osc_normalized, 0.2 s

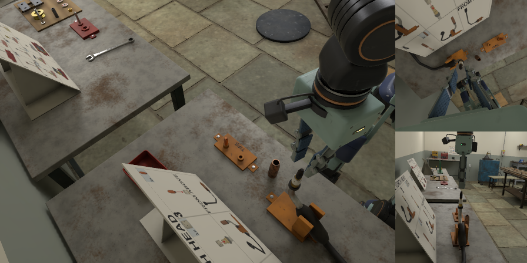R 528 -177 253, -1 1 -100, -38 -92 -1, 25. Camera 812 -141 699, -38 -43 -82, -66 75 -8

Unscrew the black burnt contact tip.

[0.003, 0.005, -0.084, 0.000, 0.000, 0.000, 0.64]
